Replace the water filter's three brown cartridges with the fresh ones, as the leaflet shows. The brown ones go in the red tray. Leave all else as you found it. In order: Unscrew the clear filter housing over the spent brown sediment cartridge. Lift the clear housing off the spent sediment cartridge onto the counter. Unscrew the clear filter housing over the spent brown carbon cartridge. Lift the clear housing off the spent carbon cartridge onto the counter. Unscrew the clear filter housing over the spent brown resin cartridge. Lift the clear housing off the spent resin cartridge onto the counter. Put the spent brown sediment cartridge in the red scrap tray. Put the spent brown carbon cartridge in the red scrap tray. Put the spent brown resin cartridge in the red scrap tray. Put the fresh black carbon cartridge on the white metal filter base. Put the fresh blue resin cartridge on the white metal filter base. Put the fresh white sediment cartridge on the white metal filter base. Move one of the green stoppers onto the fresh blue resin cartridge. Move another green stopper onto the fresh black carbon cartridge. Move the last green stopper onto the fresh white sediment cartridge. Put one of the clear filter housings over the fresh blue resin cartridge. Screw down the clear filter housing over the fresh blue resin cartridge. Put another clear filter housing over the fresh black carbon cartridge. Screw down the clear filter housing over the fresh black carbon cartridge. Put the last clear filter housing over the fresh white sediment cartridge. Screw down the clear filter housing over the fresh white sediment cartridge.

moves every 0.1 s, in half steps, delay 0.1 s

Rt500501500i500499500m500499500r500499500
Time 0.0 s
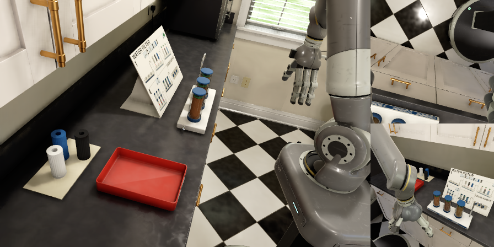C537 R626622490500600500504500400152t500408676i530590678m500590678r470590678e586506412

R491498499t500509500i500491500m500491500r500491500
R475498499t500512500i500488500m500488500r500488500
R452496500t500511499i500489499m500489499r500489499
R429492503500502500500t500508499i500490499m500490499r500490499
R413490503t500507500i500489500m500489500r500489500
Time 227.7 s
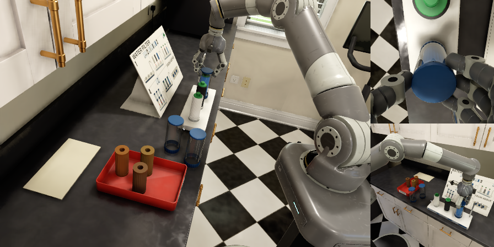C537 R546641541500600500408500539052t500463675i530526676m500539678r470525676e584545454

R496500500500602500500
R495500501500602500500
R495500501500602500500
R496500502500602500500
R496500502500602500500e484504496
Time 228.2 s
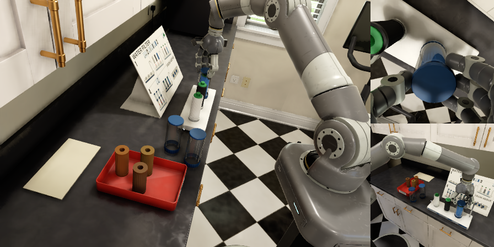C537 R546641541500600500481500598052t500463675i530525676m500539678r470525676e579544452

R496500502498602499500
R498500503498604499500
R499500502500602500500
R499498502500602500500
R501500503500602500500
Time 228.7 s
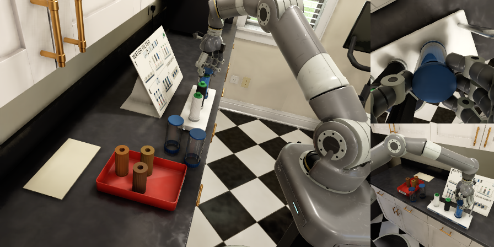C537 R545641541500600500572500570052t500464675i530525676m500539678r470525676e573545450

R502500501500600500500
R502500501500600500500
R503500499500600500500
R503500499499600502500
R503500499499602502500
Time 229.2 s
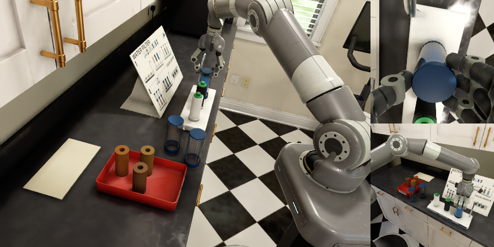C537 R545641541501600500598500479052t500464675i530526676m500539678r470525676e566548448

R504500498500602500500e485506494
R502500497500600500500
R502500497500600500500
R503500495500600500500
R501500494502600501500
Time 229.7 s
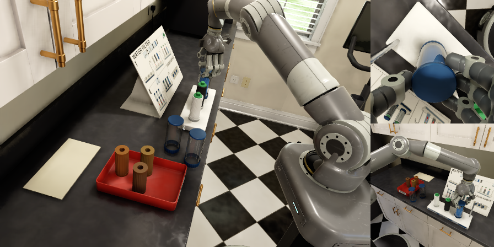C537 R545641542500600500527499404052t500464675i530525676m500539678r470525676e560552446

R501500494500598500500
R500500496500576500500
R499500495500548500500e475518488
R497498494502526501500
Rt500529491i500497499m500476494r500490498
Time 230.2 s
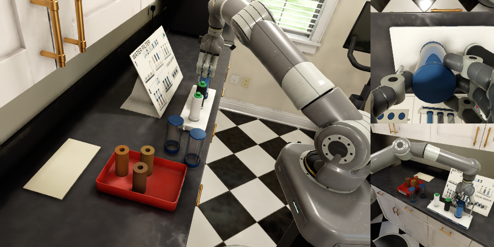C537 R546641542500600500471500404052t500464675i530522676m500539679r470527676e556556445

hold
hold
R496498495t500516496i500498500m500486498r500495499e490508497
R496496495t500502500i500499500m500499500r500499500e488510498
Rt500499500i500501500m500501500r500502500e492504498
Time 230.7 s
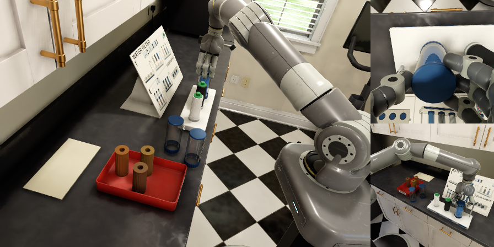C537 R546641542500600500470500404053t500463676i530522676m500539679r470527677e554556444

R496496495t500498500i500503500m500503500r500503500
Rt500498500i500504500m500504500r500504500
Rt500495499i500512500m500507499r500511500
Rt500492500i500520501r500513501
Rt500491499i500517501m500502499r500512500
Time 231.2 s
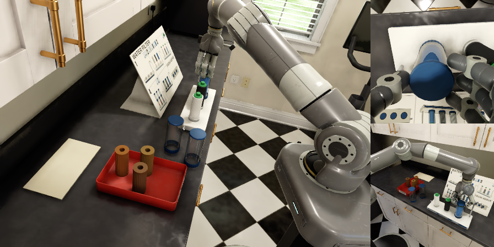C537 R545641541500600500468500405064t500457676i530530677m500545678r470534677e553557444

Rt500496500i500510501m500499500r500507501
R500498500t500499500i500504501r500505500
R500482500
R501466498t500501500r500502500
R498454492500492500500i500501500
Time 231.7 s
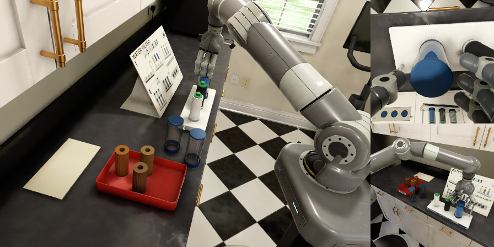C537 R545638541500600500468500405070t500452676i530544678m500545678r470545678e553556443

R493450480500480500500
R484466452498460499500
R473484422498440499500
R466498407500422500500
R467504405500410500500
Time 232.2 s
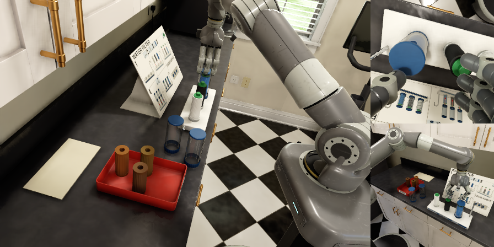C537 R541629528500600500505500400069t500452676i530545678m500545678r470545678e551544434

R469508409498404499500
R471508414498402499500
R472508417499402497500
R472506420499404497500
R471506421498404499500
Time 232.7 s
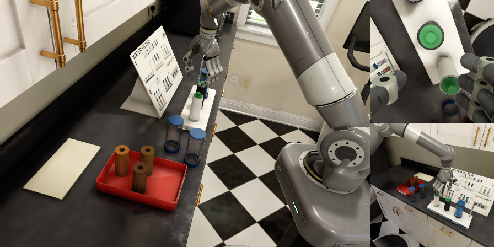C537 R532632504500600501584500446069t500452676i530545678m500545678r470545678e553526416

R472506424498404499500
R472506424498404499500
R473506422498406499500e535466476
R472508420497406501500
R472508417497404501500
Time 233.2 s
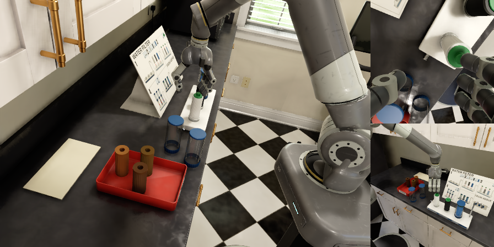C537 R524633482500600500593500536069t500452676i530545678m500545678r470545678e562515406

R468508410500404500500
R467508405500406500500
R469506406498416499500
R471506414498430499500
R476506433498452499500
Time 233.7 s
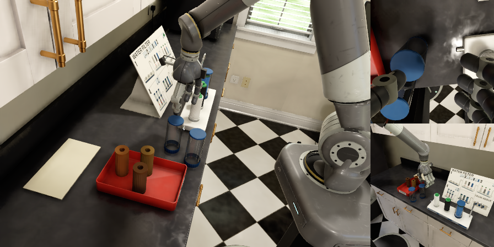C537 R516636457500600501532499595069t500452676i530545678m500545678r470545678e569508398

R485504457498474499500
R493502480499488502500
R499502495
hold
R500500500498502499500
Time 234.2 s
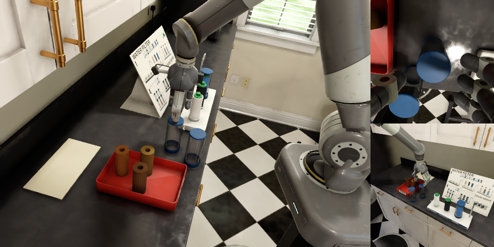C537 R513637449500600500513500599069t500452676i530545678m500545678r470545678e570506395

hold
hold
R501512503
R500528504t500501500i500499500
R498544503
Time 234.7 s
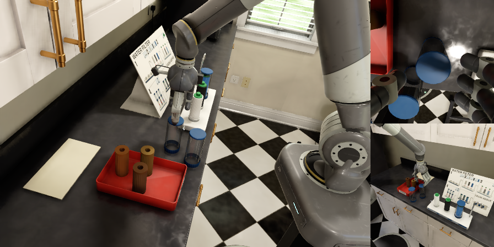C537 R513640449500600500514500599069t500452676i530545678m500545678r470545678e568508397

R499550502
R501542498
R503528499
R500512500
hold
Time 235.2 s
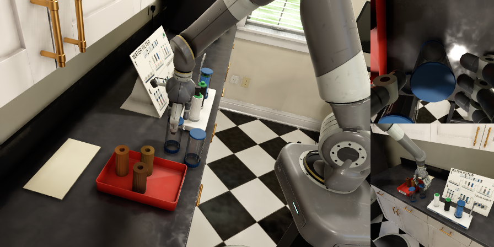C537 R513649449500600499514500599069t500453676i530545678m500545678r470545678e563511400

R500500500
Rt500504500i500496500m500496500r500496500
Rt500505500i500495500m500495500r500495500
Rt500505500i500495500m500495500
Rt500505500i500495500m500495500r500495500
Rt500505500i500495500m500495500r500495500
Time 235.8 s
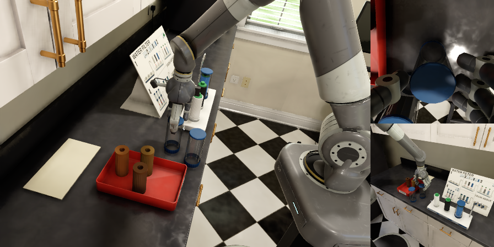C537 R513649449500600500514500599059t500457676i530540678m500540678r470540678e563511400

Rt500505500i500495500m500495500r500495500
Rt500501500i500495500m500499500r500495500
Rt500499500i500495500r500495500
Rt500499500i500495500r500495500
Ri500495500r500495500
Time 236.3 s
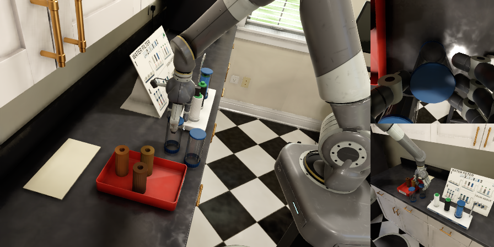C537 R513649449500600500514500599057t500459676i530533678m500539678r470534678e563511400

Ri500495500r500495500
Ri500495500r500495500
Ri500495500r500495500
Ri500495500r500495500
Ri500495500r500495500
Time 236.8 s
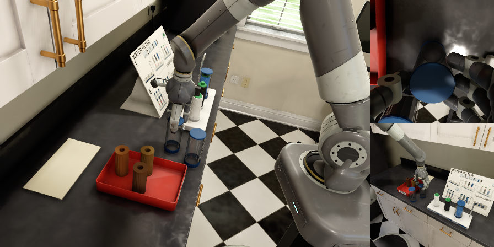C537 R513649449500600500514500599057t500459676i530526678m500539678r470526678e563511400

Ri500498500r500495500
Ri500500499r500495500
Rr500499500
Rt500511498i500493498m500494499r500496499
Rt500522495i500487497m500488498r500491497
Rt500531490i500483495m500484496r500486494
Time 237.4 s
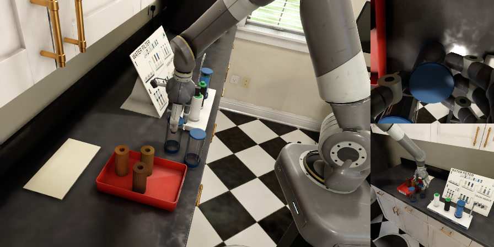C537 R513649449500600500514500599054t500460676i530523678m500537678r470522678e563511400

Rt500529491i500485495r500486494
Rt500529491i500484495m500483496r500485495
Ri500483495
hold
R500496500
R500484500500498500500
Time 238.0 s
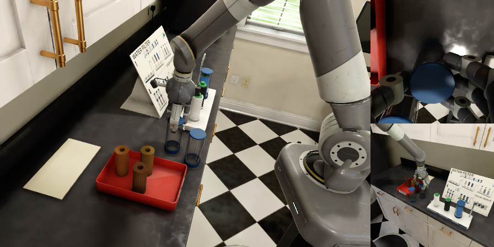C537 R513649449500600500514500599052t500461675i530523678m500537678r470521678e563511400

R500464500500492500500
R502438504500474500500
R504416509500454500500
R507406520500438500500
R513406530500426500500
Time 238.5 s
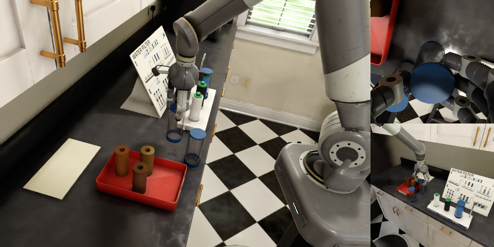C537 R513634451500600500487500599052t500461675i530523678m500537678r470521678e571507397

R517416542500422500500
R519430548498422499500
R520442553499422497500
R522450559501422498500
R525456561500422500500
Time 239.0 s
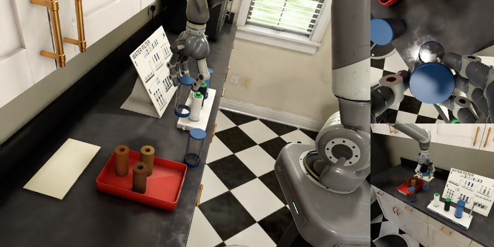C537 R518613463500600500423500563052t500461675i530523678m500537678r470521678e580503398

R528464564500422500500
R525470565500422500500
R526474568501422498500i500482493r500491497
R527476569501422498500
R528476571500422500500
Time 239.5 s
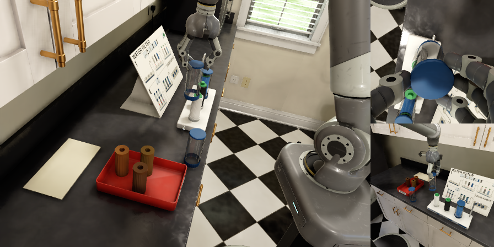C537 R526604482500600500400500492052t500461675i530523679m500537678r470517677e583505406

R530478572500422500500e512518548
R531478575500422500500
R534480582500422500500
R535484587500422500500
R533500583502432501500
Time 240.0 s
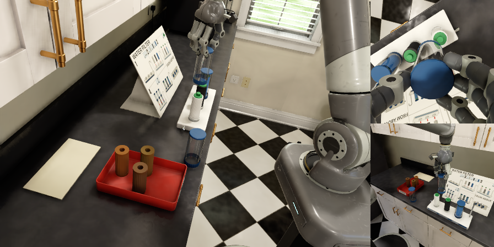C537 R535598503500600499433499426052t500461675i530523679m500537678r470517677e585510419

R528516571502446501500
R518526545503462499500
R508530518503478499500i500481492r500493497
R501520503502490501500
hold
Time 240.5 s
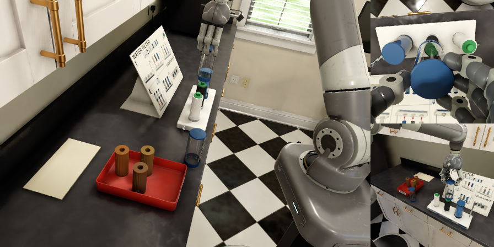C537 R540604517500600500467500406052t500461675i530523678m500537678r470517677e586518431

R501500498500500500500
hold
hold
R500512500
R500528500
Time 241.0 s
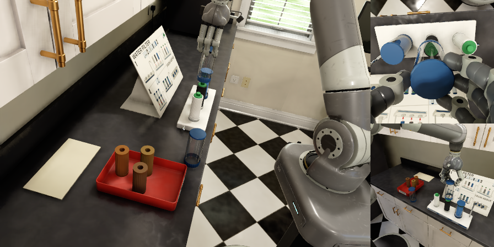C537 R540604517500600500467500405052t500461675i530523678m500537678r470517677e586518431

R498540499501498498500
R498546499501496498500
R501556498500488500500
R503566499502480501500
R502574501502476501500
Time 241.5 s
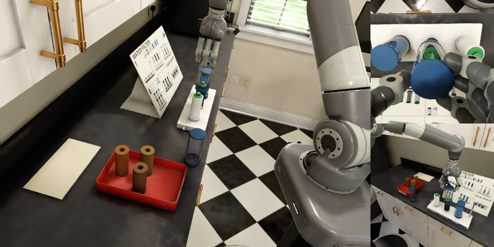C537 R540618517501600500474500403052t500461675i530523678m500537678r470517677e586520434

R498576499500474500500
R498566499500480500500i500480492r500494498
R500554500500490500500
R503536499502496501500
R501524498
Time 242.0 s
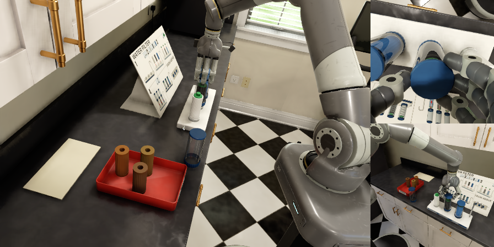C537 R540636517501600500491500400052t500461675i530523678m500537678r470517677e585526439

hold
R503504499
hold
hold
R503504499500526500500
R503504499500556500500
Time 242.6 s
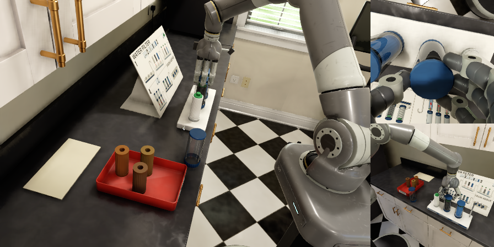C537 R539638517500600500488500401052t500461676i530522678m500536678r470517676e584527440

R504504498503580499500
R504504498503596499500
R504504498500604500500
R504504498500604500500
R503504495501604498500
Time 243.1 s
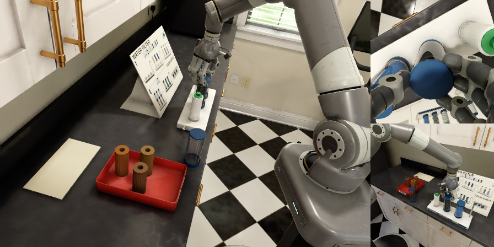C537 R539638517499600500424499435052t500461676i530522677m500536678r470517677e580526438

R503504495501604498500
R503504495501604498500
R501504494499604497500
R501504494498604499500
R500504493500604500500
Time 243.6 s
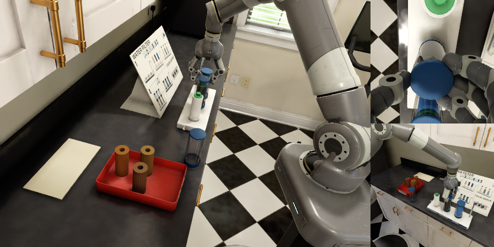C537 R540638517500600500404500528052t500461675i530523678m500537678r470517677e572526434

R499504495499604497500r500495499
R499504495498604499500
R499504495498602499500
R498504496498602499500
R496504495498604499500
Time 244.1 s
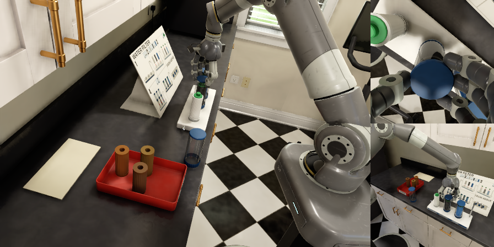C537 R540638517500600501471499596052t500461675i530523678m500537678r470517677e565528430

R496504495500604500500
R497504498500604500500
R497504498497604501500
R496504500497604501500
R496504500499604502500
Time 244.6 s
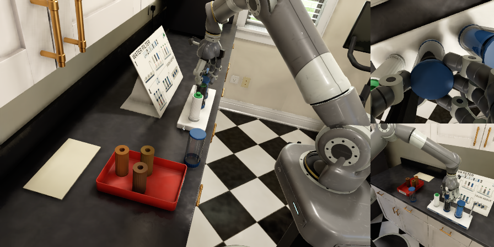C537 R540638517500600501565499576052t500461675i530523678m500537678r470517677e555532426

R496504500500602500500
R497504501500602500500
R497504501499604502500
R499504502501604503500
R499504502502604501500
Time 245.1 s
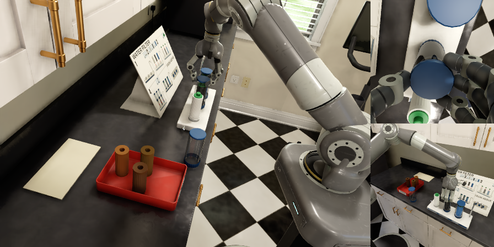C537 R540638516500600500597500477052t500461675i530523678m500537678r470517677e544540422

R499504502500604500500
R501504503499604502500
R502504501502604501500
R502504501502604501500
R502506501502600501500t500522494i500485495m500487498r500497499
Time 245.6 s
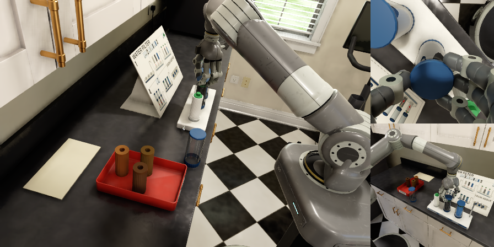C537 R539639517500600500543500409052t500461676i530523678m500536678r470517677e537548420

R503506499500582500500t500508499i500495499m500496500r500499500
R503506499500562500500t500499500i500501500m500501500r500501500
R503506499501534498500t500498500i500502500m500502500r500503500
R504504498501512498500t500497500i500503500m500503500r500504500
Rt500497500i500504500m500504500r500505501
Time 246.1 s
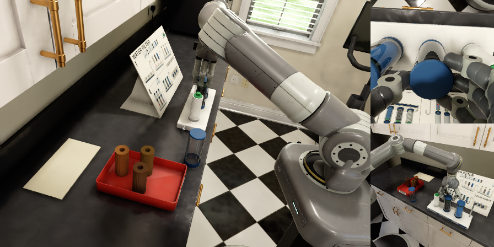C537 R539639517500600500477500403056t500459676i530524678m500538678r470517677e532557419

Rt500491500i500518500m500509500r500518501
R503502499t500490500i500520500m500506500r500522501
Rt500495500i500515500m500502500r500526500
R500500500500496500500t500501500i500506500m500498500r500515500
R498500499500474500500t500505500r500505500
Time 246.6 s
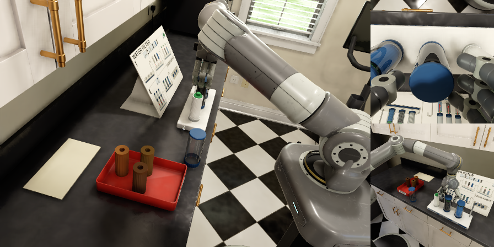C537 R540639517500600500475500403072t500450676i530542678m500545678r470539678e532557419

R500500500500446500500
R500498500500422500500r500498501
R500498500500406500500
R500500500500400500500
R500500500500398500500r500499500
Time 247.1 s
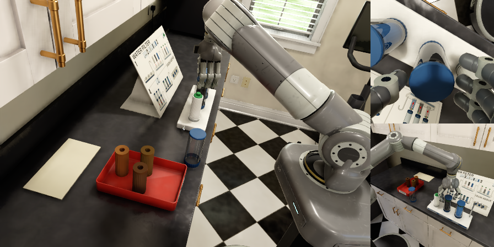C537 R540639517501600500533500405066t500454676i530544678m500543678r470544678e536550420

R500500500500398500500
R500498500500398500500
R500498500500398500500
R498500499499400502500
R501500498500400500500
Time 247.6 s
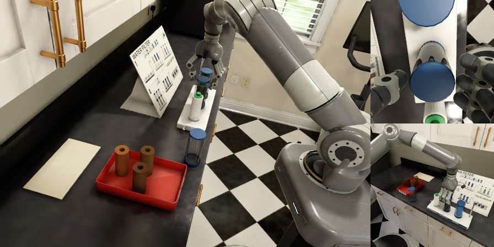C537 R540639517501600500597500477066t500454676i530544678m500543678r470543678e545539423

R501500498500398500500
R499500497500398500500
R500500500500400500500
R500500500498400499500
R500500500498398499500
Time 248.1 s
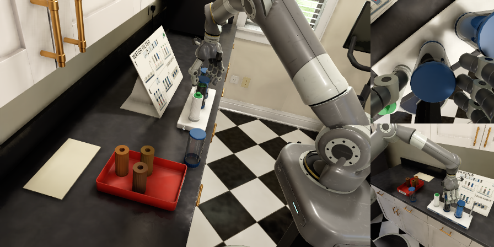C537 R540640517500600501573499569066t500454676i530544678m500543678r470543678e555532426

R500498500500398500500
R502498501500400500500
R502500501500398500500
R500500500500398500500
R501500498498400499500
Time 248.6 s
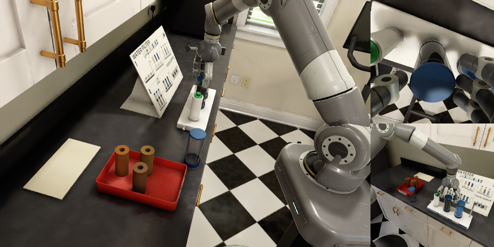C537 R540640517500600501481499598066t500454676i530544678m500543678r470543678e564529430

R501500498498398499500
R500500500499398502500
R500500500499400502500
R500500500500400500500
R500500500500398500500
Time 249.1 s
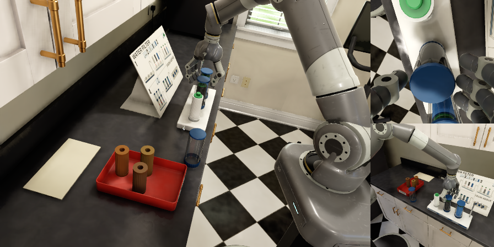C537 R540640517500600500407500538066t500454676i530544678m500543678r470543678e573527434

R500500500500398500500
R500500500500400500500
R500500500500400500500
R500500500500398500500
R500502500500398500500
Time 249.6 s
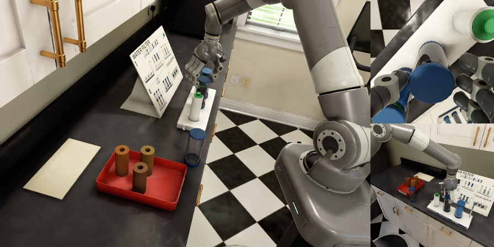C537 R540640517500600500418500443066t500454676i530544678m500543678r470543678e580526438

R500502500500402500500t500504500i500496500m500496500r500496500
R500500500500418500500t500507500i500494500m500494500r500494500
R501500498500440500500t500508499i500496500m500496500r500496500
R501500498500468500500t500503500i500497500r500497500
Rt500499500i500495500m500495500r500495500
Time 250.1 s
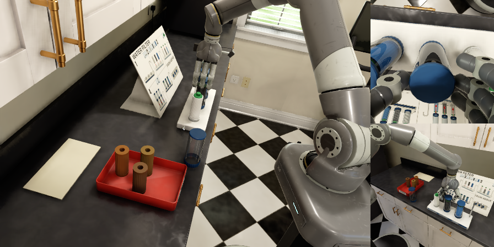C537 R540640517500600500487500401057t500459676i530539678m500539678r470539678e586527441

Rt500499500m500499500
Ri500495500r500495500
R500500500500502500500t500509498i500497499m500497499r500497499
R500500500500510500500t500520495i500493498m500491498r500492498
R498500499500524500500t500530492i500488497m500484497r500488497
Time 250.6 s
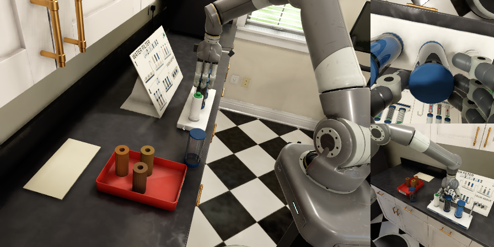C537 R540640517500600500490500401055t500460675i530533678m500538678r470533678e586527441

R499500497500556500500t500528492r500489497
R499500495500590500500t500527492i500491498m500480496r500491498
R499500495500604500500t500523493i500495499
R497500494500606500500t500520495i500498500m500482497r500495499
R496500495500606500500t500518496i500499501m500485498r500497500
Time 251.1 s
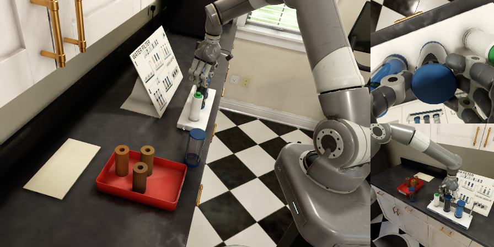C537 R540640517500600500427500432052t500464675i530525676m500539678r470526676e580527438

R496500495500606500500t500516497i500500501r500498500
R495500497501606498500t500514497r500499500
R497500498501606498500t500513497i500501500m500488498
R497500498500606500500t500511498i500502500m500489498r500500499
R496500500500604500500t500509498m500490498r500501500
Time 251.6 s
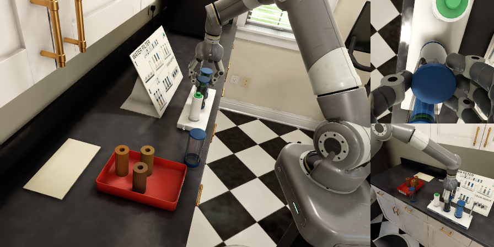C537 R540640517500600500401500517053t500463676i530526677m500539678r470527677e574527435

R496500500500604500500i500502500
R497500501501606498500m500487498
R497500501501606498500t500510498
R499500502502606501500t500511498i500499500r500499500
R499500502502606501500
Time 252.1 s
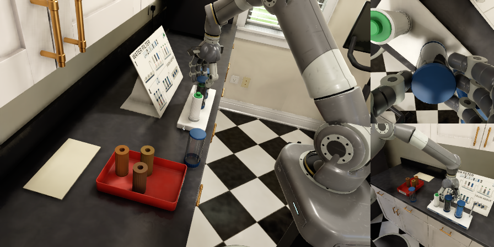C537 R540640517500600500463500593053t500463676i530529677m500539678r470528677e566528431

R499500502500604500500
R500502500500604500500
R502500501500604500500
R502500501500604500500e458522485
R502502501500604500500t500509498i500501500
